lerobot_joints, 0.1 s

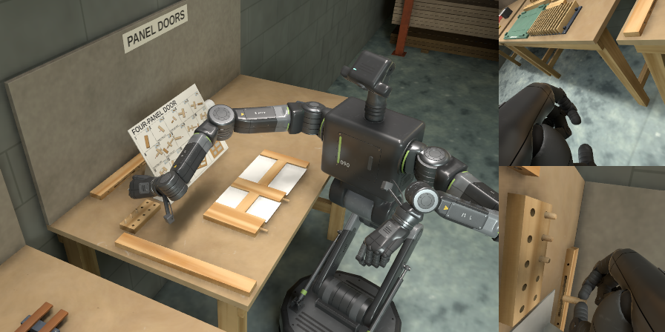R joints 99 39 -113 60 45 -97 43, 560 -525 88, -53 -62 -57, 76 -65 0, 0, tips 17 36 106, 19 53 108, 7 45 64, -10 41 58, -22 41 52. L joints 81 73 -58 131 79 -78 37, 400 249 155, 1 0 -100, -94 34 -1, 15, tips 17 -26 106, 17 -68 108, 6 -44 74, -10 -40 66, -22 -39 59. Torso joints 268. Base. Camera 1319 603 1100, -62 -54 -57, -66 75 1
{"right_j1.pos": 99.4, "right_j2.pos": 39.2, "right_j3.pos": -113.5, "right_j4.pos": 60.2, "right_j5.pos": 44.8, "right_j6.pos": -97.2, "right_j7.pos": 43.4, "right_grip.pos": 0, "right_thumb_x.pos": 17.5, "right_thumb_y.pos": 35.6, "right_thumb_z.pos": 105.9, "right_index_x.pos": 18.9, "right_index_y.pos": 53.3, "right_index_z.pos": 108.0, "right_middle_x.pos": 6.6, "right_middle_y.pos": 44.7, "right_middle_z.pos": 64.3, "right_ring_x.pos": -10.0, "right_ring_y.pos": 41.4, "right_ring_z.pos": 57.6, "right_little_x.pos": -21.6, "right_little_y.pos": 40.8, "right_little_z.pos": 52.0, "left_j1.pos": 81.3, "left_j2.pos": 73.4, "left_j3.pos": -57.6, "left_j4.pos": 130.9, "left_j5.pos": 78.5, "left_j6.pos": -78.0, "left_j7.pos": 37.0, "left_grip.pos": 16, "left_thumb_x.pos": 17.0, "left_thumb_y.pos": -26.0, "left_thumb_z.pos": 106.4, "left_index_x.pos": 17.4, "left_index_y.pos": -68.0, "left_index_z.pos": 107.5, "left_middle_x.pos": 6.4, "left_middle_y.pos": -43.7, "left_middle_z.pos": 74.1, "left_ring_x.pos": -9.6, "left_ring_y.pos": -39.7, "left_ring_z.pos": 65.9, "left_little_x.pos": -21.7, "left_little_y.pos": -38.9, "left_little_z.pos": 59.4, "t1.pos": 268.1, "forward.pos": 0.0, "left.pos": 0.0, "turn_left.pos": 0.0}

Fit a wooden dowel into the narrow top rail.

{"right_j1.pos": 102.6, "right_j2.pos": 40.7, "right_j3.pos": -112.4, "right_j4.pos": 68.3, "right_j5.pos": 45.4, "right_j6.pos": -104.0, "right_j7.pos": 45.0, "right_grip.pos": 0, "right_thumb_x.pos": 18.0, "right_thumb_y.pos": 39.3, "right_thumb_z.pos": 104.1, "right_index_x.pos": 19.8, "right_index_y.pos": 50.3, "right_index_z.pos": 106.6, "right_middle_x.pos": 6.5, "right_middle_y.pos": 44.9, "right_middle_z.pos": 64.9, "right_ring_x.pos": -10.1, "right_ring_y.pos": 41.6, "right_ring_z.pos": 57.5, "right_little_x.pos": -21.3, "right_little_y.pos": 40.8, "right_little_z.pos": 51.9, "left_j1.pos": 81.3, "left_j2.pos": 73.4, "left_j3.pos": -57.6, "left_j4.pos": 131.0, "left_j5.pos": 78.5, "left_j6.pos": -77.9, "left_j7.pos": 37.0, "left_grip.pos": 16, "left_thumb_x.pos": 17.1, "left_thumb_y.pos": -25.1, "left_thumb_z.pos": 106.7, "left_index_x.pos": 16.9, "left_index_y.pos": -68.0, "left_index_z.pos": 107.3, "left_middle_x.pos": 6.4, "left_middle_y.pos": -43.7, "left_middle_z.pos": 74.2, "left_ring_x.pos": -9.6, "left_ring_y.pos": -39.9, "left_ring_z.pos": 65.4, "left_little_x.pos": -21.5, "left_little_y.pos": -38.9, "left_little_z.pos": 59.4, "t1.pos": 268.1, "forward.pos": 0.0, "left.pos": 0.0, "turn_left.pos": 0.0}
